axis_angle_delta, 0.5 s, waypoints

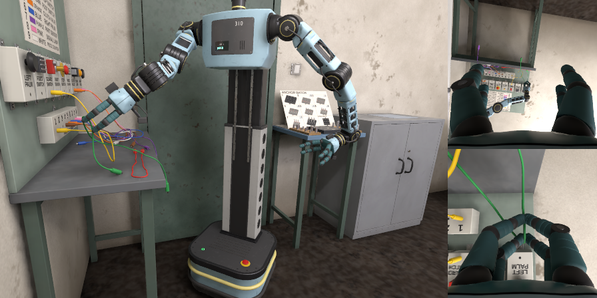R 694 -167 991, 56 -56 -61, 71 71 0, 0, tips 18 -1 130, 19 8 130, -19 9 131, -19 -1 131. L 3 366 813, 64 -67 -39, 68 72 -12, 112, tips 19 66 131, 19 -66 131, -19 -66 131, -19 66 131. Base. Camera 1189 480 1101, -88 -41 -24, -43 90 2

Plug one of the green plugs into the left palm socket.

right position: -5.4 -5.3 -6.7; rotation: 0.63 0.32 0.70 0.2; gripper: 0.1; thumb: 0.0 2.3 -1.6; index: 0.0 -3.7 -2.7; middle: 0.0 -3.8 -2.8; ring: 0.0 3.6 -3.1
left position: 0.0 0.0 0.0; rotation: 0.87 -0.48 -0.11 0.1; thumb: 0.0 0.0 0.0; ring: 0.0 0.0 0.0
base: 0.0 0.0 0.0
